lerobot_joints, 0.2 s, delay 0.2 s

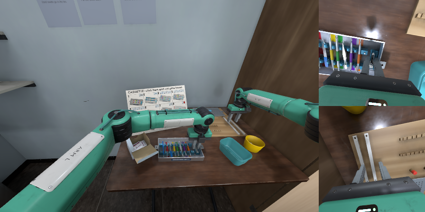R joints 102 46 -118 48 -71 81 0, 728 -550 828, 0 0 -100, 1 100 0, 42. L joints 89 -14 -94 67 91 -86 -101, 539 -226 801, 1 0 -100, -3 -100 0, 13. Torso joints 483. Base. Camera 146 -7 1299, 86 -3 -50, -4 -100 0
{"right_j1.pos": 101.7, "right_j2.pos": 45.7, "right_j3.pos": -118.4, "right_j4.pos": 48.4, "right_j5.pos": -70.5, "right_j6.pos": 80.8, "right_j7.pos": -0.3, "right_grip.pos": 38, "left_j1.pos": 89.4, "left_j2.pos": -13.5, "left_j3.pos": -94.3, "left_j4.pos": 67.2, "left_j5.pos": 90.5, "left_j6.pos": -85.7, "left_j7.pos": -100.8, "left_grip.pos": 12, "t1.pos": 483.3, "forward.pos": 0.0, "left.pos": 0.0, "turn_left.pos": 0.0}

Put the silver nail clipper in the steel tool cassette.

{"right_j1.pos": 100.5, "right_j2.pos": 45.9, "right_j3.pos": -118.3, "right_j4.pos": 48.8, "right_j5.pos": -70.7, "right_j6.pos": 79.2, "right_j7.pos": -0.2, "right_grip.pos": 18, "left_j1.pos": 89.3, "left_j2.pos": -13.5, "left_j3.pos": -94.3, "left_j4.pos": 67.2, "left_j5.pos": 90.5, "left_j6.pos": -85.7, "left_j7.pos": -100.8, "left_grip.pos": 12, "t1.pos": 483.2, "forward.pos": 0.0, "left.pos": 0.0, "turn_left.pos": 0.0}
